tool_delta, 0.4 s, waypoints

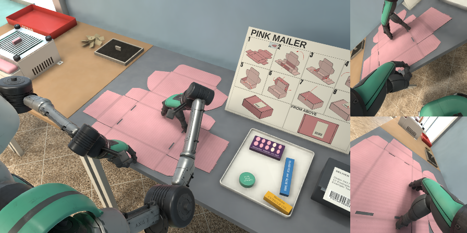R -38 768 718, -1 100 4, -67 -3 74, 96, tips 15 -13 123, 21 106 124, 4 105 125, -13 107 122, -28 104 102. L -205 761 511, -8 98 -18, -44 -19 -88, 0, tips 32 -78 94, 29 -104 123, 5 -40 64, -10 -37 58, -22 -38 54. Base. Camera 783, -4 72 69, 100 5 0

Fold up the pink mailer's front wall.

R500499517504503500500t501501500i500500500m500505501r500500500l500500500 L499493523533499499500t500500500i500491497m500500500r500500500l501501500 B500500500
